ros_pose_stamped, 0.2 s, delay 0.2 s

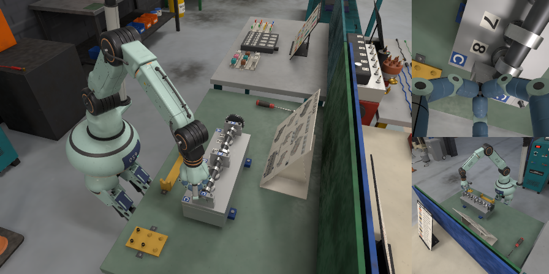R 469 -228 174, 0 0 -100, 99 -12 0, 5, tips 0 -11 132, 9 5 132, -9 5 132. Base. Camera 714 -770 945, -26 70 -66, 94 33 -2
pose: {position: {x: 0.4687, y: -0.2275, z: 0.1745}, orientation: {x: 0.748, y: 0.664, z: 0.001, w: 0.002}}
gripper: {position: 0.0052}
thumb: {thumb_x: 0.0000, thumb_y: -0.0109, thumb_z: 0.1315}
index: {index_x: 0.0090, index_y: 0.0052, index_z: 0.1318}
middle: {middle_x: -0.0092, middle_y: 0.0050, middle_z: 0.1316}
base: {forward: 0.0000, left: 0.0000, turn_left: 0.000}

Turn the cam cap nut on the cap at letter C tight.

pose: {position: {x: 0.4686, y: -0.2274, z: 0.1756}, orientation: {x: 0.970, y: 0.242, z: 0.002, w: 0.000}}
gripper: {position: 0.0000}
thumb: {thumb_x: 0.0000, thumb_y: -0.0050, thumb_z: 0.1275}
index: {index_x: 0.0004, index_y: 0.0002, index_z: 0.1250}
middle: {middle_x: -0.0002, middle_y: 0.0003, middle_z: 0.1248}
